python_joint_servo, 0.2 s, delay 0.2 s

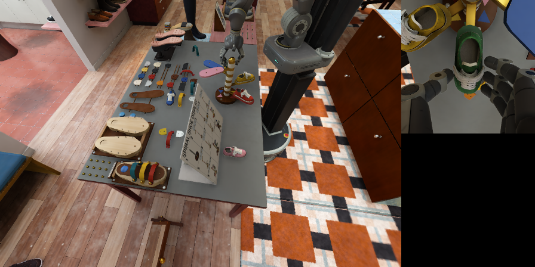R joints 13 9 -11 146 -4 26 -8, 364 -151 186, 0 -1 -100, 91 -41 0, 54, tips 0 -40 176, 30 37 178, 0 38 178, -30 37 178. Torso joints 826. Base. Camera 818 771 858, -13 -53 -84, -96 27 -1
arm.servo_j([0.224, 0.164, -0.197, 2.552, -0.078, 0.460, -0.145])
arm.gripper.move(0.054)
arm.move_thumb(0.000, -0.040, 0.176)
arm.move_index(0.030, 0.037, 0.178)
arm.move_middle(0.000, 0.038, 0.178)
arm.move_ring(-0.030, 0.037, 0.178)
torso.move(0.826)
base.move(0.000, 0.000, 0.000)

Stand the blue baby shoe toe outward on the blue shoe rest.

arm.servo_j([0.194, 0.018, -0.191, 2.461, -0.220, 0.733, -0.126])
arm.gripper.move(0.060)
arm.move_thumb(0.000, -0.043, 0.176)
arm.move_index(0.030, 0.040, 0.178)
arm.move_middle(0.000, 0.041, 0.178)
arm.move_ring(-0.030, 0.040, 0.178)
